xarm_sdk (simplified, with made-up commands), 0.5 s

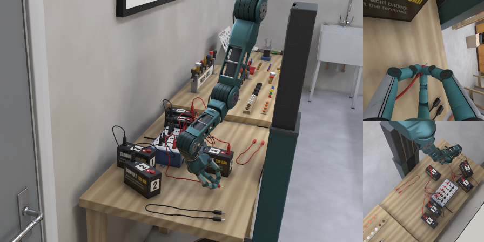R 99 238 43, -63 -23 -74, -65 68 34, 5, tips 0 -13 151, 3 2 150, -13 8 151. Base. Camera -135 1632 888, 25 -89 -39, -95 -29 6
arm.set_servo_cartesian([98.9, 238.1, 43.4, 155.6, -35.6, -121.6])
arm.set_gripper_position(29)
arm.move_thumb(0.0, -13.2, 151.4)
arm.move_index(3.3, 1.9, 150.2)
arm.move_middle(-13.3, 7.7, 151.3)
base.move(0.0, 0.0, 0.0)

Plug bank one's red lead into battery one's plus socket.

arm.set_servo_cartesian([112.4, 244.7, 57.8, 159.8, -26.5, -113.5])
arm.set_gripper_position(0)
arm.move_thumb(-1.0, -4.2, 147.4)
arm.move_index(2.3, 0.9, 149.4)
arm.move_middle(-4.3, -2.3, 144.4)
